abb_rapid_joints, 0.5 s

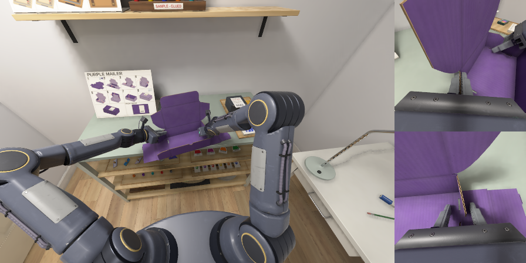R joints -20 41 -16 102 -48 7 40, 596 -122 862, 58 13 -81, 21 -98 0, 44. L joints 39 48 44 101 18 11 -89, 595 121 896, 56 -65 -51, -77 -64 -1, 5. Torso joints 457. Base. Camera 51 -9 1470, 67 -8 -74, -12 -99 0
T_ROB_R: MoveAbsJ [-20.2,41.0,-15.9,101.8,-48.4,6.9,39.5], vmax, fine, tool0;
T_ROB_R: g_MoveTo 43.9;
T_ROB_L: MoveAbsJ [39.4,47.6,44.3,100.8,18.2,11.1,-89.4], vmax, fine, tool0;
T_ROB_L: g_MoveTo 4.6;
Set_torso [456.8];
Set_base [0.0,0.0,0.0];

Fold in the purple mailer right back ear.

T_ROB_R: MoveAbsJ [-21.7,41.3,-18.0,102.2,-48.6,5.3,40.4], vmax, fine, tool0;
T_ROB_R: g_MoveTo 3.9;
T_ROB_L: MoveAbsJ [38.4,47.8,42.7,100.8,18.1,10.8,-88.9], vmax, fine, tool0;
T_ROB_L: g_MoveTo 0.0;
Set_base [-0.1,0.1,0.0];
